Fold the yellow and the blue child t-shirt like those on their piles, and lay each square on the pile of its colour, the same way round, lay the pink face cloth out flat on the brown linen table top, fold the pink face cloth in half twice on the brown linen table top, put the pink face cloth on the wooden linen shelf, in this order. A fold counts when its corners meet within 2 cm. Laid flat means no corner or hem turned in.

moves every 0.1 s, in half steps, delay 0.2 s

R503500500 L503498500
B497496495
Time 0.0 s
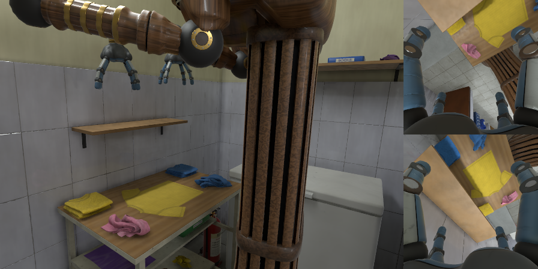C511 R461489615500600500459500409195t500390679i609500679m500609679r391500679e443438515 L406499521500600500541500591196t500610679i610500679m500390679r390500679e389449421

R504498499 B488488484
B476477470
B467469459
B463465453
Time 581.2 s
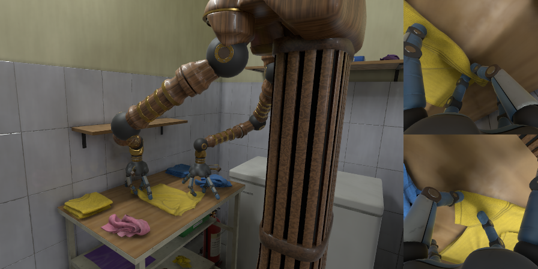C511 R501647578500600500427500432048t500467678i646500657m500534679r354500658e591547621 L414643569500600502433502425001t500512681i616500677m500491682r385500677e431536471

L511496507506500498500
L509498505508500497500
Rm500500501 L508500504505500496500
L509500505505500496500
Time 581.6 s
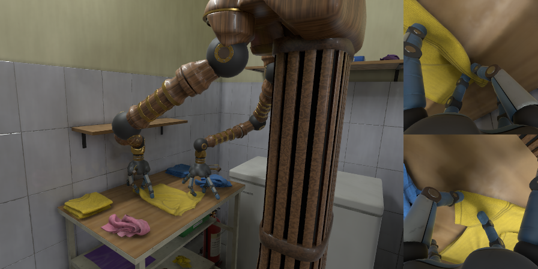C511 R501647578500600500427500432048t500467678i646500657m500535679r354500658e591547621 L416643572501600505434505425001t500512681i616500677m501491682r385500677e431537471

L509500505508500497500
L508500504508500497500
L505500503505500496500
L504502502503500498500
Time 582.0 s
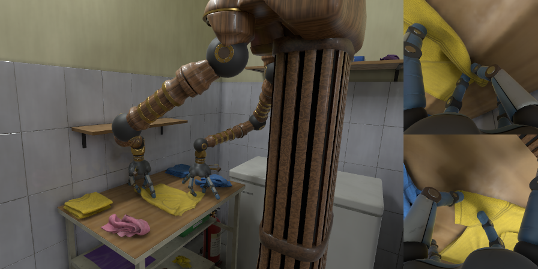C511 R501647578500600500427500432048t500467678i646500657m500534679r354500658e591547621 L418643573504599509434510426001t500512681i616500677m501491682r385500677e432538469

L503504500503502498500
Rm501500499 L503502500504502499500
hold
hold
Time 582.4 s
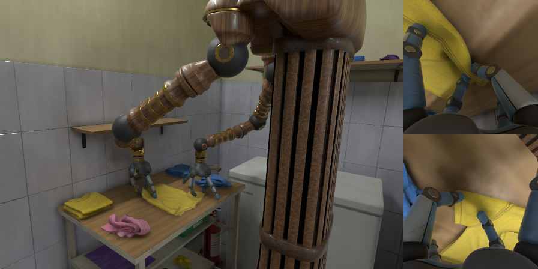C511 R501647578500600500427500432048t500467678i646500657m500534679r354500658e591547621 L418644574506599512433513427001t500512681i616500677m501491682r385500677e432539469

hold
Rm499500500
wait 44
L499500496497500502500
L498500494494498505500
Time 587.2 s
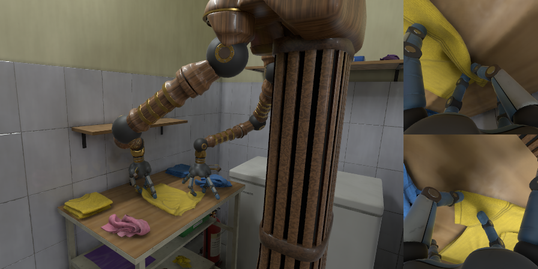C511 R501647578500600500427500432047t500467678i646500657m500534678r354500658e591547621 L418644574506599512433513427001t500512681i616500677m501491682r385500677e432539468

L498500494491498507500
L498498494489500509500
L497498492487500510500
L495500491486500511500
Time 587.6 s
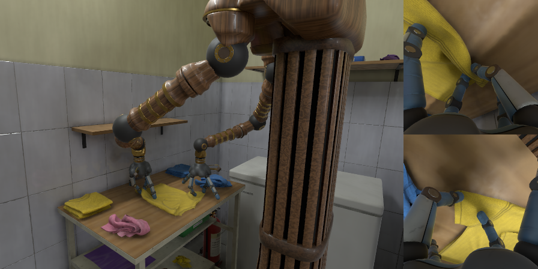C511 R501647578500600500427500432047t500467678i646500657m500534678r354500658e591547621 L418645573502600507434507426001t500512681i616500677m501491682r385500677e433538472

L495500491484500512500
L497500492486500514500
L495498491486500514500
L495500491484500512500
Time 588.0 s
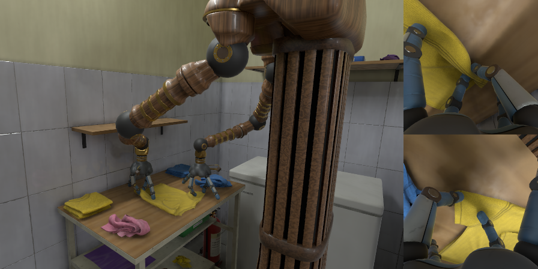C511 R501647578500600500427500432047t500467678i646500657m500534678r354500658e591547621 L416645572494600496434493426001t500512681i616500677m501492682r385500677e434535479

L497502492486500511500
L495502491487500513500
L495500491487500513500
L498500491487500510500
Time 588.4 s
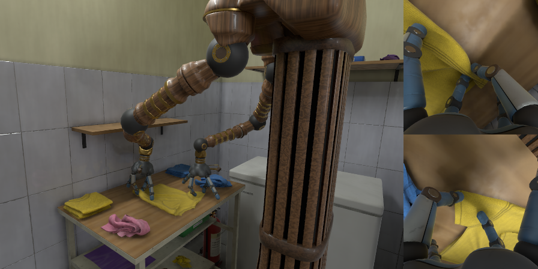C511 R501647578500600500427500432047t500467678i646500657m500534678r354500658e591547621 L415645570485598486435479427001t500512681i616500677m501492682r385500677e437533486

L497498492489500509500
L498498494492500506500
L499498496495500504500
hold
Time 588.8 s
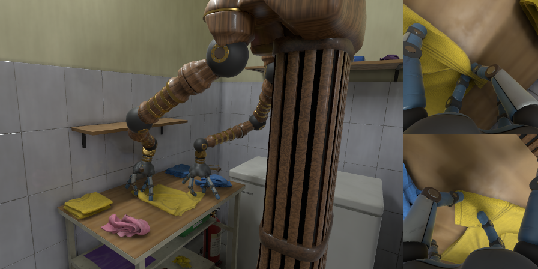C511 R501647578500600500427500432047t500467678i646500657m500534678r354500658e591547621 L414645569478595477437468429001t500512681i616500677m501492682r385500677e440533491

hold
L502498499508500497500
L502496499512502493500t500494495i507500497m499507494r493500497
L502496499511502491500t500513500i517500491m499485500r483500491
